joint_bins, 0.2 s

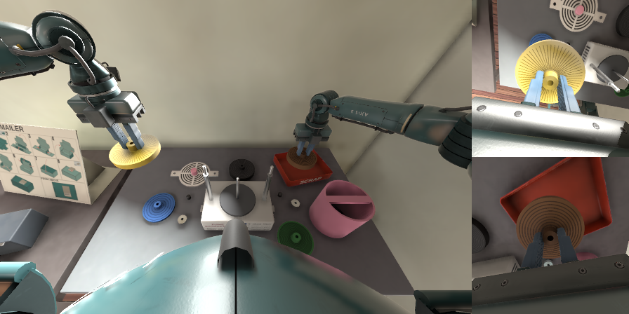R joints 89 39 -102 71 -87 78 33, 560 -269 121, -1 0 -100, -1 -100 0, 24. L joints 119 58 -104 113 -72 94 53, 403 255 303, 0 0 -100, 0 -100 0, 24. Torso joints 428. Base. Head 0 46. Camera 110 0 557, 70 0 -72, 0 -100 0

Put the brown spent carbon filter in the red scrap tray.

123 126 128 115 128 124 118 1 128 128 128 128 128 128 128 1 128 128 128 128 128 128
